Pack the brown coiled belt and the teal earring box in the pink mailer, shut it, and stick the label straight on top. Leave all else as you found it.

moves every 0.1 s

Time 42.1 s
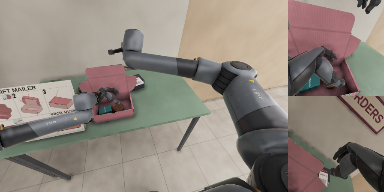C543 R475571399491594533476466591030t517524624i526570625m506570625r487540567e568549324 L460617372567571523533500405070t517497624i527411625m506410624r487460567e385562267

L500503501
L509519505
R502500500 L518534510
L521539511
L521534511e522528512
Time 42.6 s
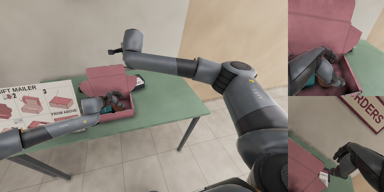C543 R475571399491594533476466591030t517524624i526570625m506570625r487540567e568549323 L466629376567571523532500405070t517497624i527411625m506410624r487460567e391573270

L523524509
L525514507
L526506506
L526502506500500500500
L526500506
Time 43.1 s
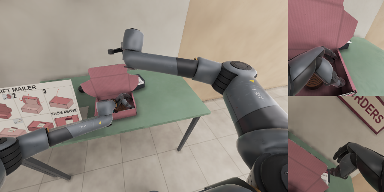C543 R475571399491594533476466591030t517524624i526570625m506570625r487540567e568549324 L479636380567571523533500405070t517497624i527410625m506410624r487460567e401580277

L527500506
L526500506
L527499506e519501511
L527499506
L526499506
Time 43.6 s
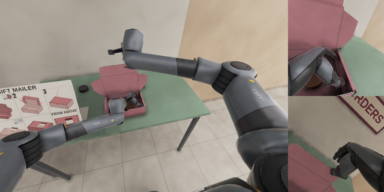C543 R475571399491594533476466591030t517524624i526570625m506570625r487540567e568549324 L493636383567571523532500405070t517497624i527410625m506410624r487460567e411583282

R500500500 L526500506
L522497505t500499499i500502499m500502500
L502485499t500497500i500501500
L479471493t500488500i500505500m500507500r500500498e471478498
L466464490t501480499i499510500m500511499r500500497e462471494
